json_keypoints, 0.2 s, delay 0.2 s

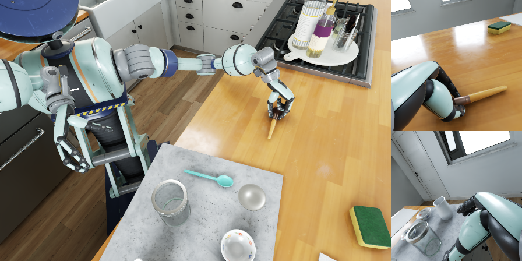R 392 76 1104, 47 68 -57, 82 -57 -1, 96, tips 15 -12 123, 21 103 125, 4 106 126, -13 107 122. L 320 670 927, 30 -26 -92, -64 -77 1, 6, tips 15 -30 124, 16 -58 125, 6 -43 72, -10 -40 64. Camera 770 257 1550, -61 13 -78, 28 96 -6
{"right": {"points": [336.3, -5.1, 1171.6, 344.8, 109.7, 1104.4, 439.8, 43.2, 1103.0], "thumb": [15.1, -12.3, 122.8], "index": [20.8, 102.9, 125.1], "middle": [3.5, 106.2, 125.5], "ring": [-12.5, 107.0, 121.5]}, "left": {"points": [283.7, 700.8, 1037.0, 311.5, 660.4, 926.8, 327.8, 680.0, 926.7], "thumb": [14.9, -30.2, 123.8], "index": [15.8, -58.0, 125.0], "middle": [6.5, -43.5, 72.1], "ring": [-9.8, -40.3, 64.1]}}

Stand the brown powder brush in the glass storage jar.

{"right": {"points": [336.1, -5.2, 1171.6, 344.6, 109.6, 1104.4, 439.7, 43.1, 1103.0], "thumb": [15.4, -13.1, 123.2], "index": [20.9, 104.9, 124.6], "middle": [3.5, 106.3, 125.5], "ring": [-13.0, 106.7, 121.6]}, "left": {"points": [285.5, 687.0, 1081.8, 314.6, 651.1, 970.6, 328.1, 665.8, 971.2], "thumb": [17.0, -47.1, 118.6], "index": [18.9, -43.0, 119.0], "middle": [6.5, -43.6, 67.5], "ring": [-9.8, -40.3, 59.8]}}
